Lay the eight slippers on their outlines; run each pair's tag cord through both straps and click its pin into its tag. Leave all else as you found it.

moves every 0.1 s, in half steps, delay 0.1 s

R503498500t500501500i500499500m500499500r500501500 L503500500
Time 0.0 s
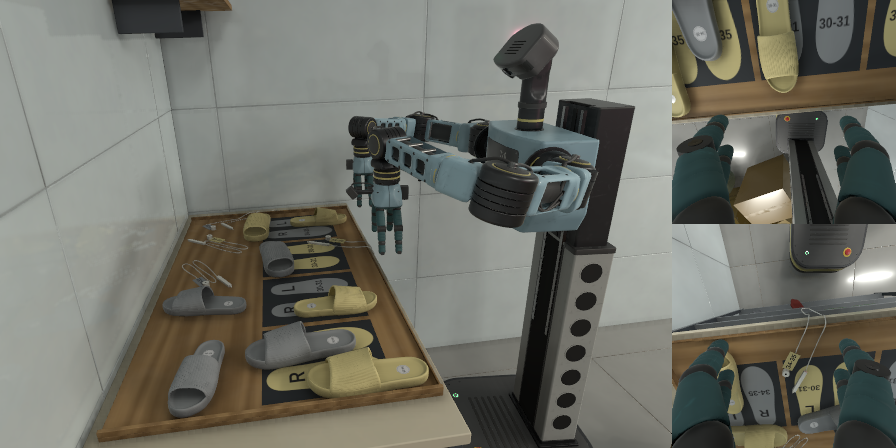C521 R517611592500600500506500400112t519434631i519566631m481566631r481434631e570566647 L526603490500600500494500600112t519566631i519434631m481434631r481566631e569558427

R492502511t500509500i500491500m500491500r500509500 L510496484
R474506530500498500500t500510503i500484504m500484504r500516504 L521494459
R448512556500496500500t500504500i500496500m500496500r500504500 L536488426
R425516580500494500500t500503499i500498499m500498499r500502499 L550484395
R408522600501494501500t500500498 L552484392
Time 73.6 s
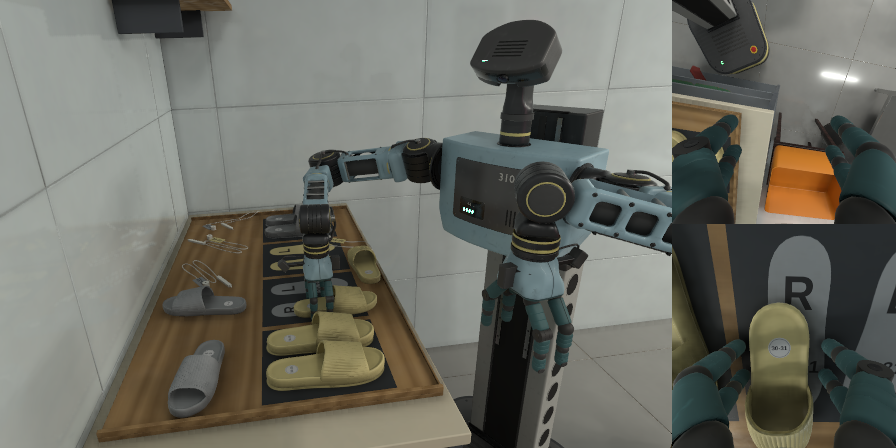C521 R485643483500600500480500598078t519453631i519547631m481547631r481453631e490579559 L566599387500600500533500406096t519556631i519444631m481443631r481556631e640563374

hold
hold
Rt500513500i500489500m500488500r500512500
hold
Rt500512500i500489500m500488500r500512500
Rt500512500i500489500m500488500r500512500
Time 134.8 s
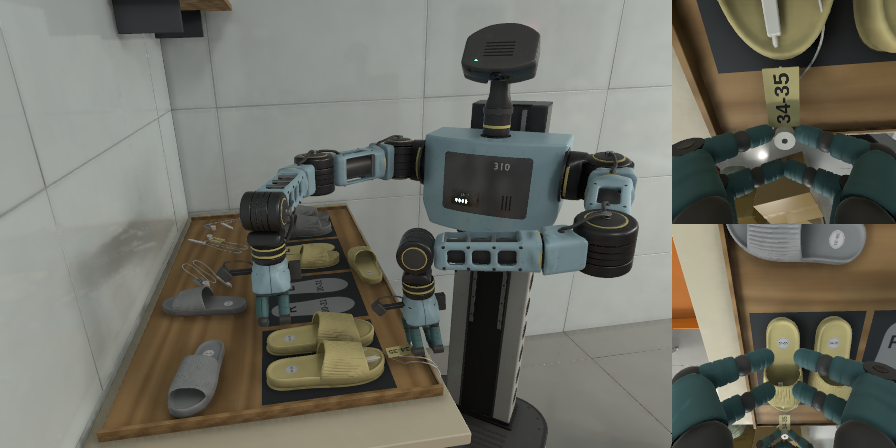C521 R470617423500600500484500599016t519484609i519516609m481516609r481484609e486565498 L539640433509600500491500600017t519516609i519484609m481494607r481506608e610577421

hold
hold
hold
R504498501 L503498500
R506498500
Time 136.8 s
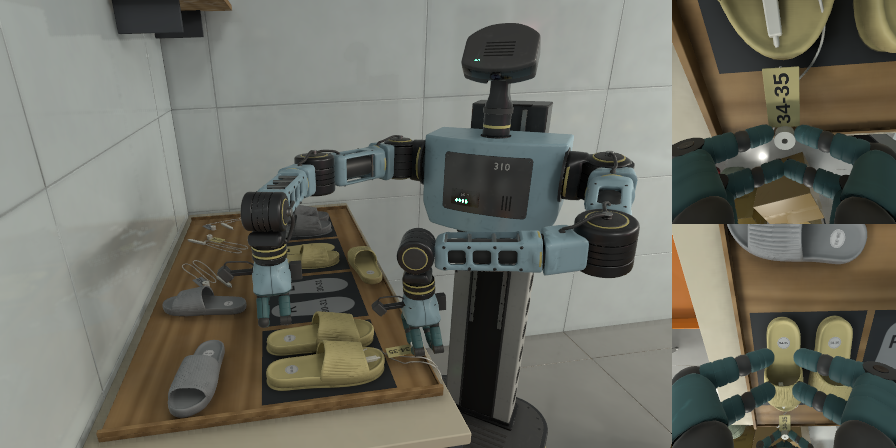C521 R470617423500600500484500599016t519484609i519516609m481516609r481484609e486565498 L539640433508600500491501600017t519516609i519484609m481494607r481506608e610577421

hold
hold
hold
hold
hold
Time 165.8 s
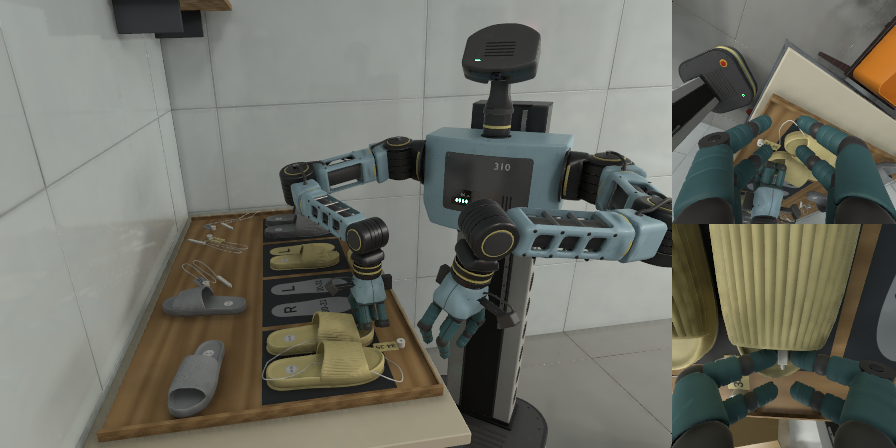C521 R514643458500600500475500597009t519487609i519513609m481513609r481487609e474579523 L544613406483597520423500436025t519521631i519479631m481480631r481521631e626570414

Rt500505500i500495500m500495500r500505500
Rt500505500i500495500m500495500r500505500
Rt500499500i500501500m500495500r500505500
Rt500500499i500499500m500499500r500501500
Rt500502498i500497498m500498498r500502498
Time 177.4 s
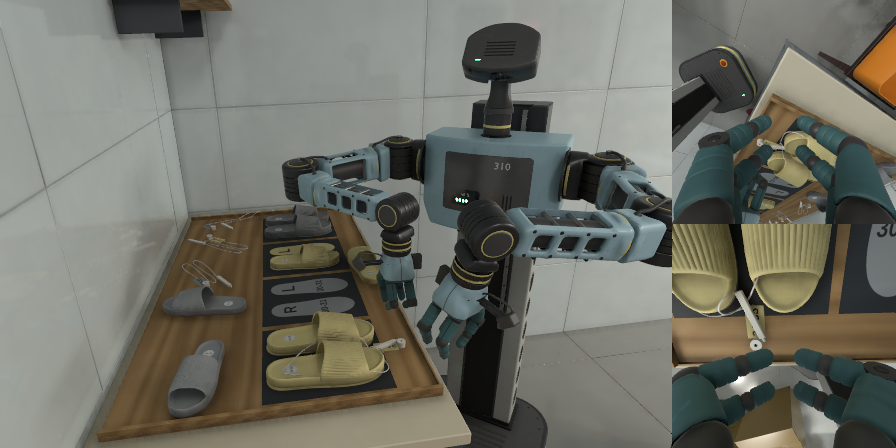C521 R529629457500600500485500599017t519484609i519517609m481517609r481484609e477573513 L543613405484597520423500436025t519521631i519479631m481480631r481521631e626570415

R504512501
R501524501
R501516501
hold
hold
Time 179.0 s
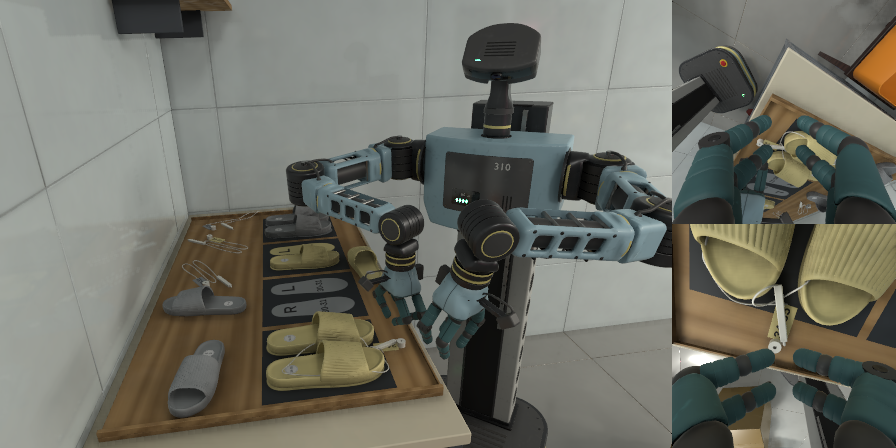C521 R530635449500600500456500590015t519485609i519516609m481516609r481484609e480574507 L543613405484597520423500436025t519521631i519479631m481480631r481521631e626570415

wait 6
R500520503500496500500
R499542504500492500500
R499558504500490500500
R500558503500492500500
R501550504500494500500
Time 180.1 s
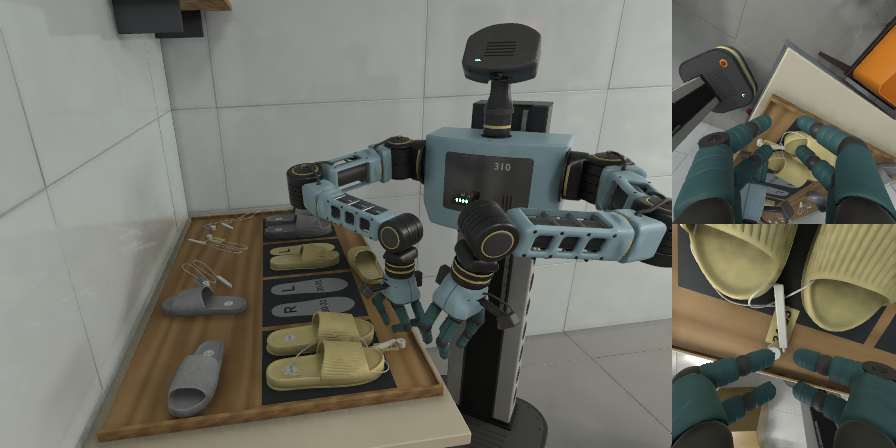C521 R529640450500600500453500588015t519485609i519516609m481516609r481484609e480576508 L543613405484597520423500436025t519521631i519479631m481480631r481521631e626570415

R501536501
R500522503
hold
R501502501
hold
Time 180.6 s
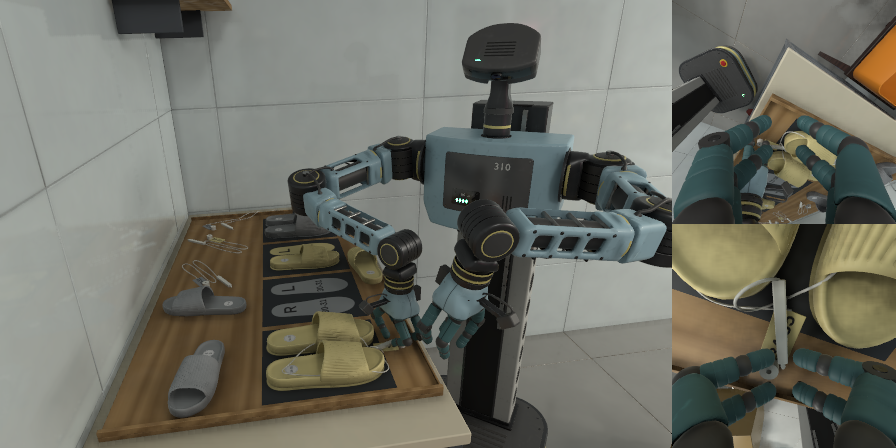C521 R529648450500600500450500587015t519485609i519516609m481516609r481484609e481579507 L543613405484597520423500436025t519521631i519479631m481480631r481521631e626570415

hold
Rt500505500i500495500m500495500r500505500
hold
Rt500505500i500495500m500495500r500505500
Rt500505500i500495500m500495500r500505500
Rt500505500i500495500m500495500r500505500
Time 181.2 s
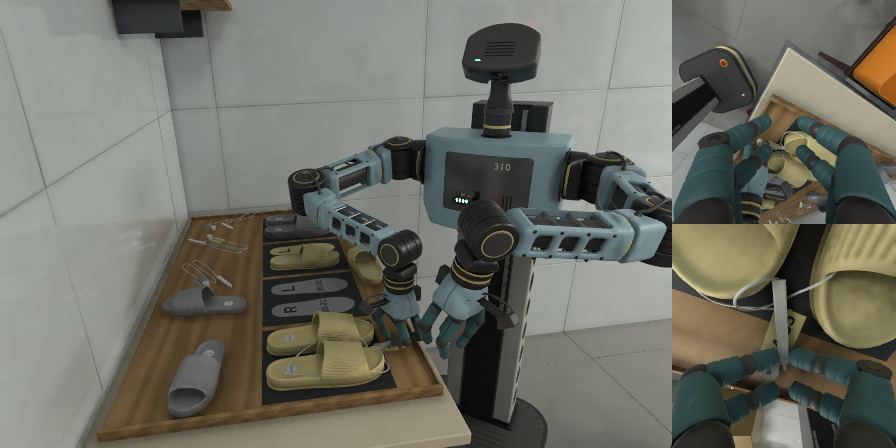C521 R529648450500600500451500587007t519489609i519512609m481512609r481488609e481579507 L543613405484597520423500436025t519521631i519479631m481480631r481521631e626570415

Rt500501500i500499500m500495500r500505500
Rt500501499i500499499m500497500r500503500
Rt500502498i500497498m500498498r500502498
Rt500503498i500495497m500497497r500503497
hold
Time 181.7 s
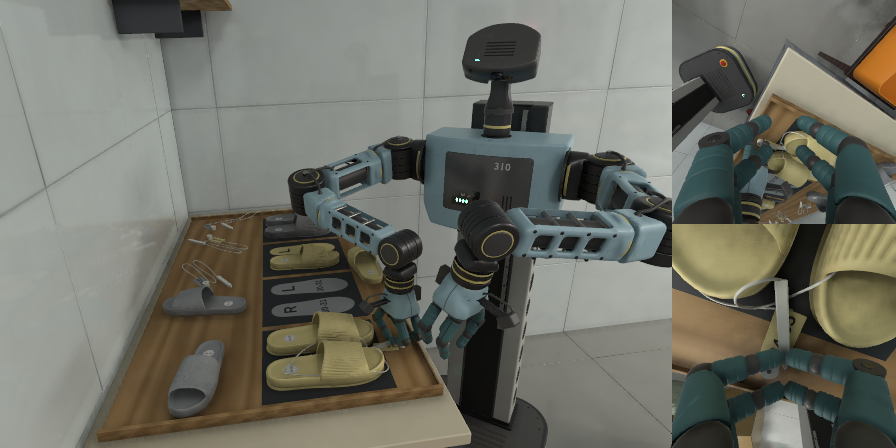C521 R529647450500600500451500587001t519492609i519509609m481507609r481493609e481579507 L543613405484597520423500436025t519521631i519479631m481480631r481521631e626570415

hold
hold
R497488509
R496474513
R503454517503504494500
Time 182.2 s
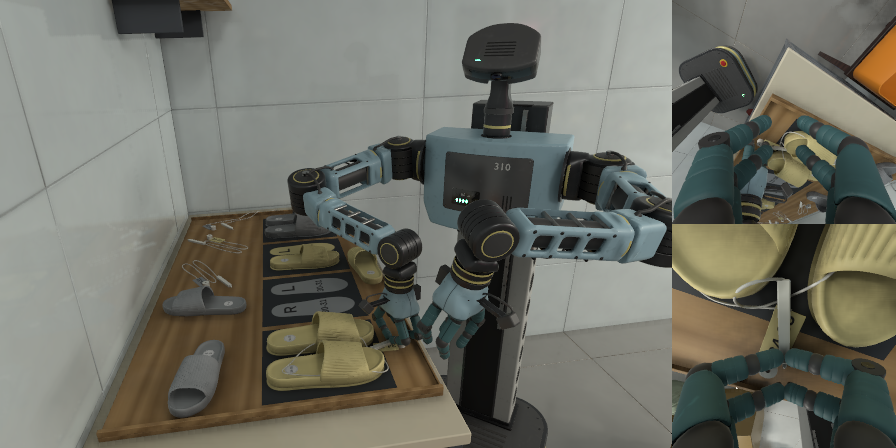C521 R529647450500600500450500587000t519492609i519509609m481506608r481494608e481579508 L543613405484597520423500436025t519521631i519479631m481480631r481521631e626570415

R513440518504508487500
R530432521507514479500
R546428522511518472500
R554428525512520467500
R557428525514522466500
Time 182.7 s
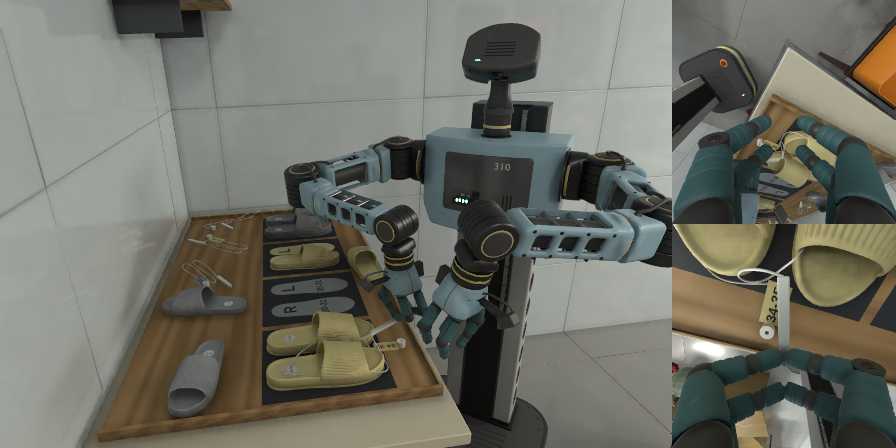C521 R533635454510599503456502590000t519492609i519509609m481506608r481494608e478576511 L543613405484597520423500436025t519521631i519479631m481480631r481521631e626570415

R558428526514524463500
R558428526514524463500
R558428526514524463500
R557430525512520464500
R546438519502508469500
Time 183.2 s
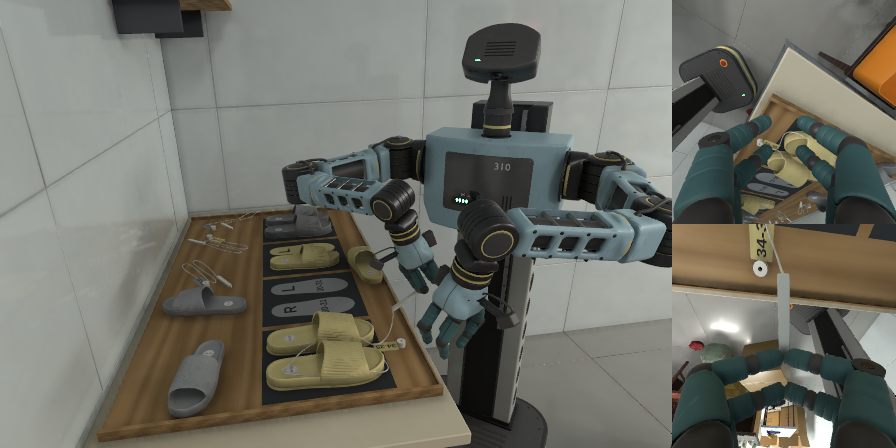C521 R547619459538592508474503597000t519492609i519509609m481506608r481494608e477575513 L543613405484597520423500436025t519521631i519479631m481480631r481521631e626570415

R530452512491492477500
R501480499470468493500e493496516
R476504488455446509500
R456520479442432519500
R447526477437426522500
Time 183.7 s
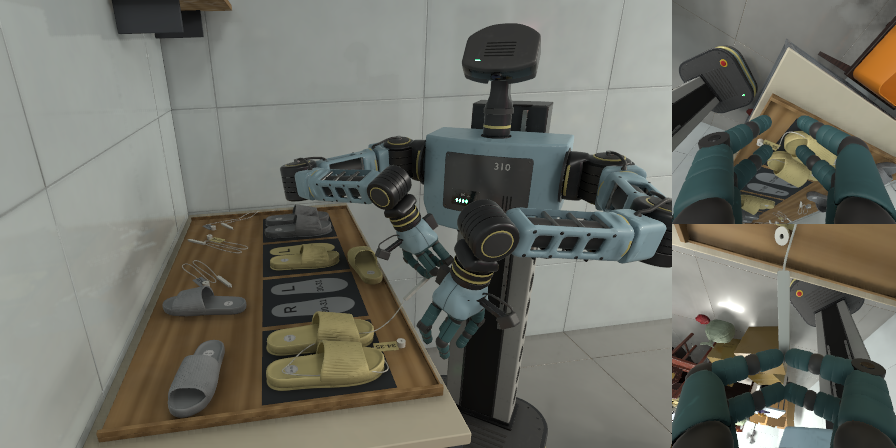C521 R549613460545590501459519589000t519492609i519509609m481506608r481494608e476575517 L543613405484597520423500436025t519521631i519479631m481480631r481521631e626570415

R446528475434424525500
R446530475432424526500
R446530475432424526500
R445530477432424526500
R445530477432424526500
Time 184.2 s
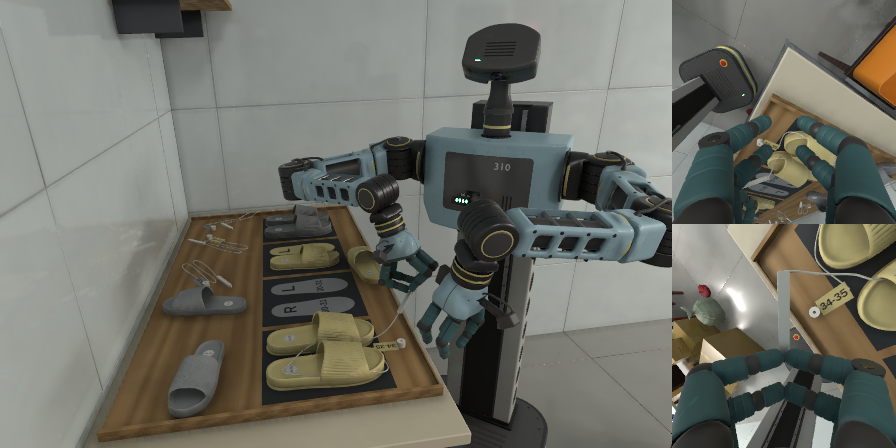C521 R537619453534591478417540538000t519492609i519509609m481506608r481494608e473577525 L543613405483597520423500436025t519521631i519479631m481480631r481521631e626570415

R445530477432426526500 L500498506501500501500
R445532477434426528500 L492494520507500507500
R445532477434426528500 L481488537516500513500
R445530477435426526500 L471484553523500520500
R447528477438430523500 L464482563529500522500
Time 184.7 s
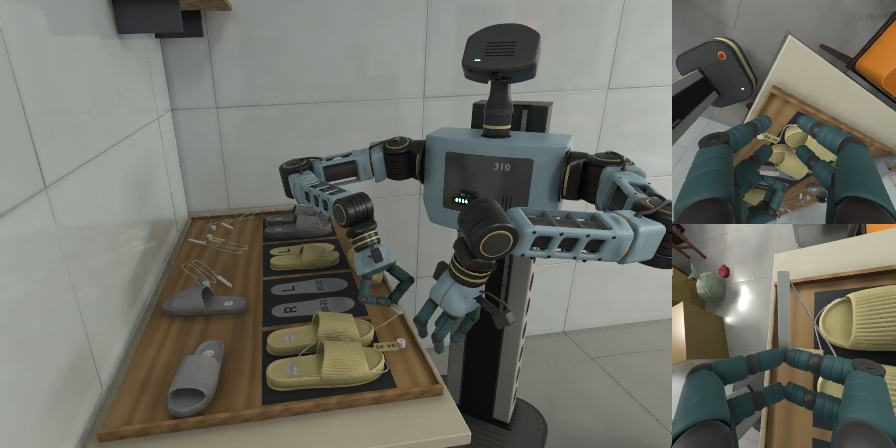C521 R525626448536582455408526471000t519492609i519509609m481506608r481494608e472580540 L541612409479595525423500436025t519521631i519479631m481480631r481521631e626571415

R454524481448442519500 L461480568531500525500
R464518485459456516500e502502518 L460480570533500526500
R480510492476474510500 L461480571531500528500
L463482570530500526500
L467482563527500524500
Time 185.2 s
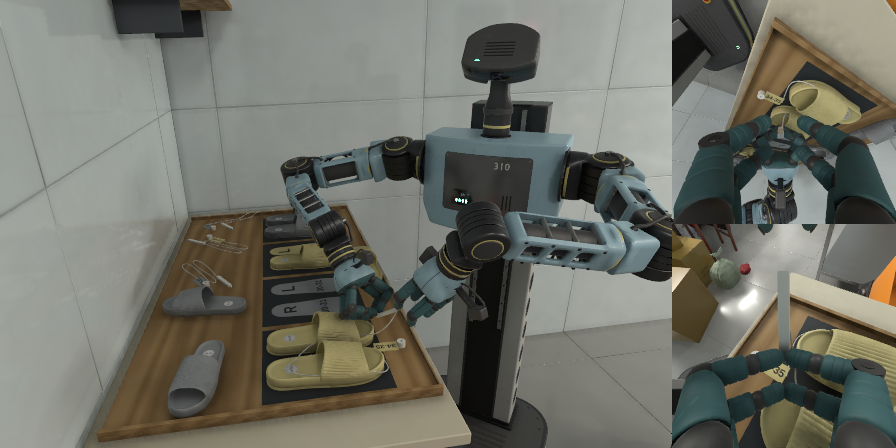C521 R517630444545571446422501437000t519492609i519509609m481506608r481494608e472581547 L532608424464582544423500436025t519521631i519479631m481480631r481521631e626576415

R503498500499500501500 L472484551524500521500
L482490533
L492496517510500507500
hold
R501500501 L503498503501500501500
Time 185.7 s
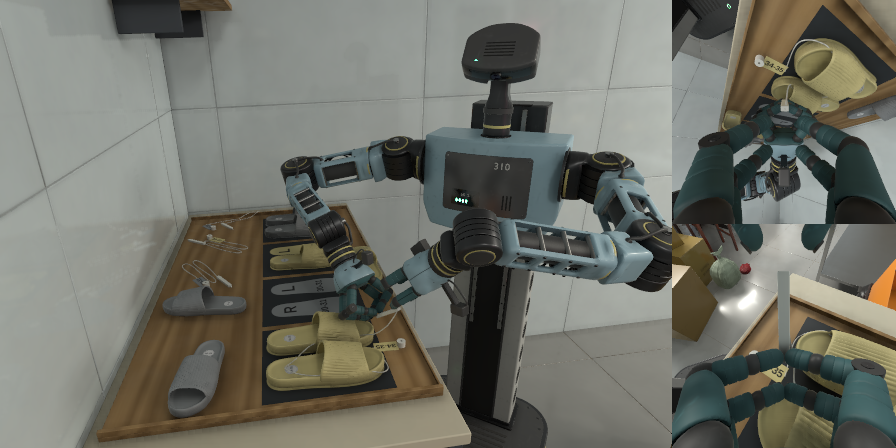C521 R517630444545571445423500436000t519492609i519509609m481506608r481494608e472581547 L527606432455571554423500436025t519521631i519479631m481480631r481521631e626581416

hold
hold
hold
L499518504507500507500
L493534510514498514500
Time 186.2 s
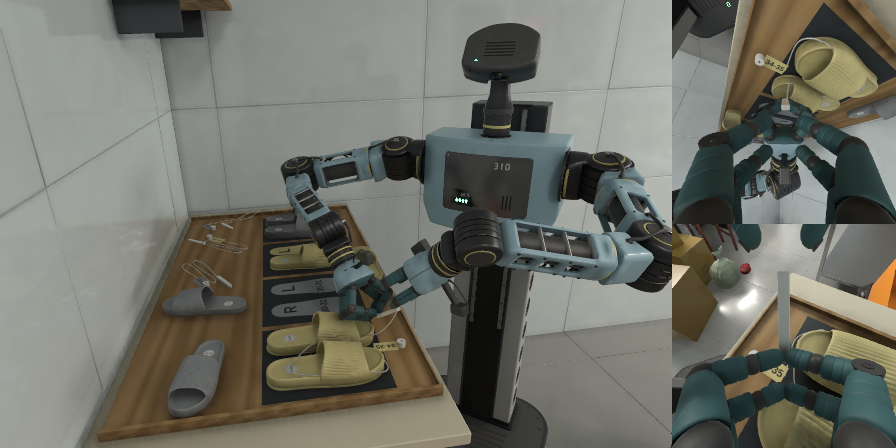C521 R517630444545571445423500436000t519492609i519509609m481506608r481494608e472581547 L527606432455571555423500436025t519521631i519479631m481480631r481521631e626581416

R503498500 L487542516516498515500
L486536520
L483530523506500506500
L485524524
L489516517
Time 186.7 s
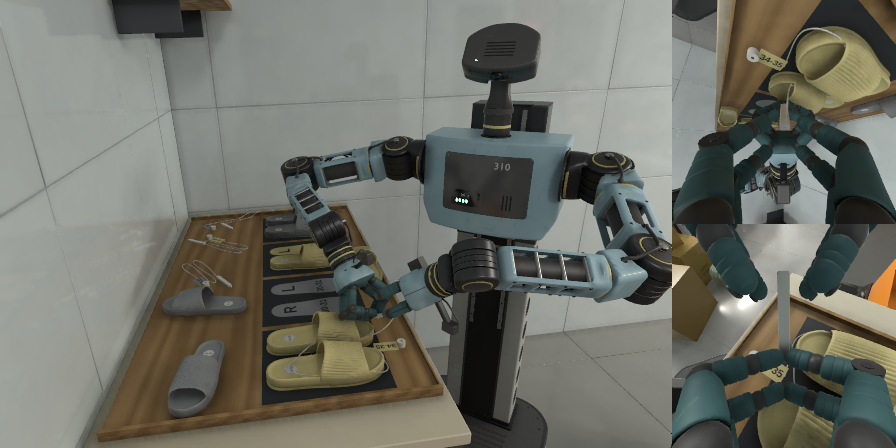C521 R517630444545571445423500436000t519492609i519509609m481506608r481494608e472581547 L524613436450562560423500436025t519521631i519479631m481480631r481521631e626588417

L496508510
hold
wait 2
Lt500496500i500505500m500505500r500495500
hold
Lt500496500i500505500m500505500
